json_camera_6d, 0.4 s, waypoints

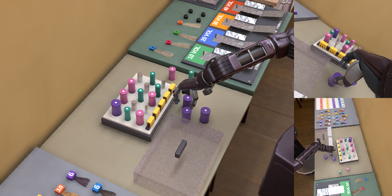R 131 19 1342, -9 79 60, -85 -37 36, 42, tips 13 12 104, 20 67 105, 6 67 105, -8 34 54, -18 33 48. Base. Camera 1049, -1 -71 -70
{"arm": {"position": [0.131, 0.019, 1.342], "rotation": [-0.513, 0.482, -0.710, -0.854, -0.372, 0.364], "gripper": 0.042, "thumb": [0.013, 0.012, 0.104], "index": [0.020, 0.067, 0.105], "middle": [0.006, 0.067, 0.105], "ring": [-0.008, 0.034, 0.054], "little": [-0.018, 0.033, 0.048]}, "base": [0.000, 0.000, 0.000]}

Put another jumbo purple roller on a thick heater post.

{"arm": {"position": [0.210, 0.028, 1.361], "rotation": [-0.566, 0.367, -0.739, -0.811, -0.410, 0.418], "gripper": 0.042, "thumb": [0.013, 0.012, 0.104], "index": [0.020, 0.067, 0.105], "middle": [0.006, 0.067, 0.105], "ring": [-0.008, 0.034, 0.055], "little": [-0.017, 0.033, 0.050]}, "base": [0.000, 0.000, 0.000]}
